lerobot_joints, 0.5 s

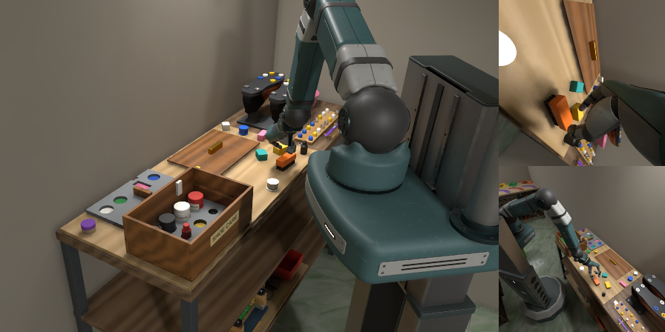R joints 91 60 102 -28 -61, 24 -604 81, -53 -36 -77, 68 -72 -14, 21, tips 16 22 124, 15 72 125, 7 43 74. Torso joints 770. Base. Camera 419 673 774, -18 -85 -50, -98 19 4
{"j1.pos": 91.3, "j2.pos": 59.8, "j3.pos": 102.2, "j4.pos": -28.0, "j5.pos": -60.8, "grip.pos": 22, "thumb_x.pos": 15.5, "thumb_y.pos": 21.9, "thumb_z.pos": 124.1, "index_x.pos": 14.9, "index_y.pos": 71.9, "index_z.pos": 124.9, "middle_x.pos": 6.6, "middle_y.pos": 43.4, "middle_z.pos": 74.4, "t1.pos": 770.0, "forward.pos": 0.0, "left.pos": 0.0, "turn_left.pos": 0.0}

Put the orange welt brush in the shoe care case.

{"j1.pos": 91.2, "j2.pos": 61.9, "j3.pos": 100.9, "j4.pos": -28.9, "j5.pos": -60.7, "grip.pos": 28, "thumb_x.pos": 14.5, "thumb_y.pos": 18.0, "thumb_z.pos": 124.1, "index_x.pos": 14.9, "index_y.pos": 75.9, "index_z.pos": 124.9, "middle_x.pos": 6.6, "middle_y.pos": 43.6, "middle_z.pos": 74.0, "t1.pos": 770.0, "forward.pos": 0.0, "left.pos": 0.0, "turn_left.pos": 0.0}
